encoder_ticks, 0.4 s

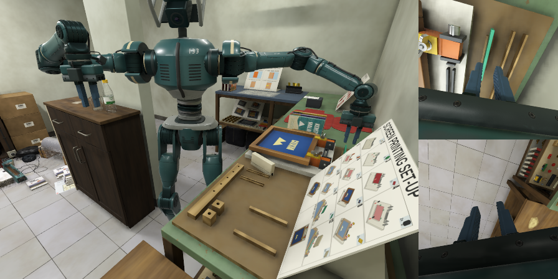R joints 94 63 -74 122 -78 105 -120, 367 -254 294, 1 0 -100, -1 100 0, 29. L joints 78 108 -104 68 104 -67 -72, 162 736 95, 1 0 -100, 49 87 1, 20. Torso joints 477. Base. Camera 967 202 450, -90 -9 -42, -9 100 -1
3116,2765,1205,3435,1156,3242,686,29,2932,3281,859,2827,3232,1286,1223,20,477,0,0,2048

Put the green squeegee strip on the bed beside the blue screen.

3115,2764,1205,3435,1155,3241,686,29,2933,3266,811,2816,3255,1329,1213,20,477,0,0,2048
